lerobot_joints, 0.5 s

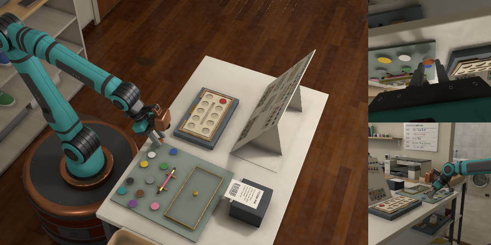R joints -21 -28 130 7 44 -12, 455 171 48, 49 27 -83, -50 87 0, 28. Camera 1304 -408 1328, -51 41 -76, 63 78 0
{"j1.pos": -21.0, "j2.pos": -28.1, "j3.pos": 130.3, "j4.pos": 6.8, "j5.pos": 44.3, "j6.pos": -12.2, "grip.pos": 26}

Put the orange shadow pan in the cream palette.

{"j1.pos": -33.9, "j2.pos": -21.7, "j3.pos": 122.2, "j4.pos": 2.2, "j5.pos": 48.3, "j6.pos": -5.3, "grip.pos": 19}
